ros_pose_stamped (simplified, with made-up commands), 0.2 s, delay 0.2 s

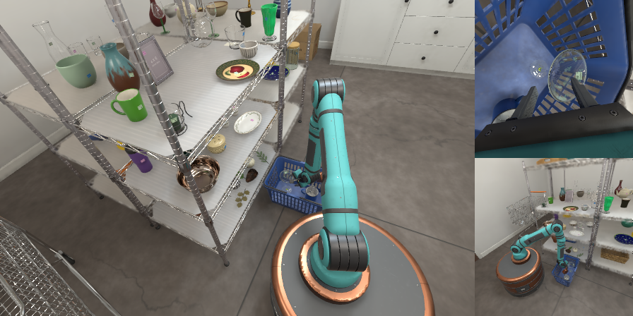R 384 -558 181, 51 -29 -81, 71 -40 58, 65. Camera 159 390 1450, 39 -57 -73, -88 -46 -11
pose: {position: {x: 0.3836, y: -0.5580, z: 0.1807}, orientation: {x: 0.822, y: 0.480, z: 0.154, w: 0.264}}
gripper: {position: 0.0654}

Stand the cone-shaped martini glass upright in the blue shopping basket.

pose: {position: {x: 0.3756, y: -0.5539, z: 0.2837}, orientation: {x: 0.822, y: 0.480, z: 0.154, w: 0.264}}
